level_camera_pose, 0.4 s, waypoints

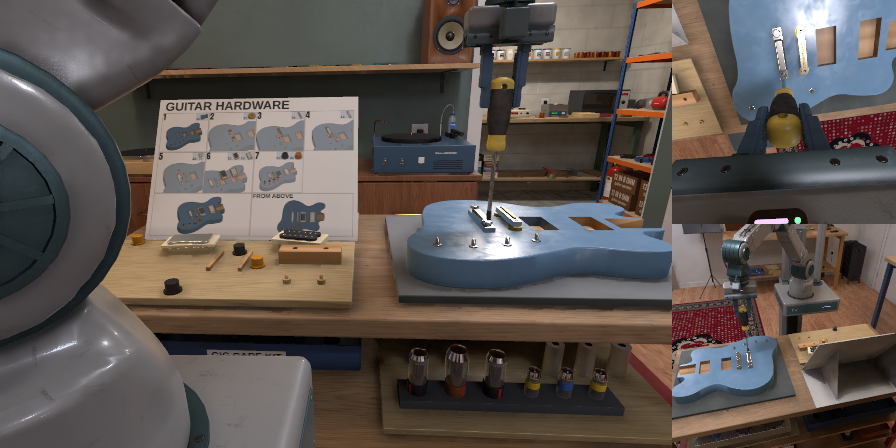R 240 14 613, 1 100 0, 99 -1 -14, 31. Camera 1134, -1 31 95, 100 2 0
R560504403501600500599499486031

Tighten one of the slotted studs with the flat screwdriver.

R560505403500600500599499486022
